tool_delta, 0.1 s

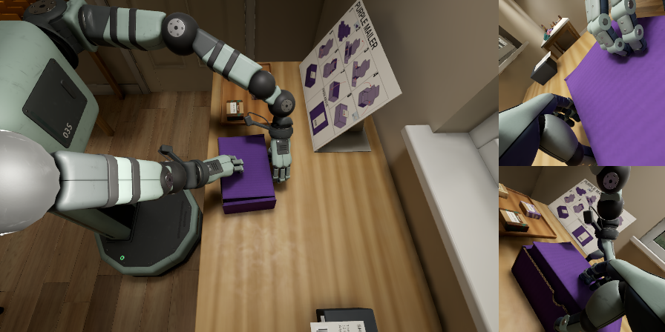R -72 599 312, 5 96 26, 90 -16 40, 64, tips 12 2 105, 17 77 105, 3 80 105, -11 78 102. L 69 651 341, -11 99 -2, -19 0 98, 54, tips 13 -6 105, 18 -73 106, 3 -73 106, -11 -73 102. Base. Camera 1476, 0 88 48, 100 0 0

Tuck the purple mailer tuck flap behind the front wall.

R501499501501501500498i500500500m500494500r500500500 L500500500500500500499t500500500m500500500r500500500 B500500500
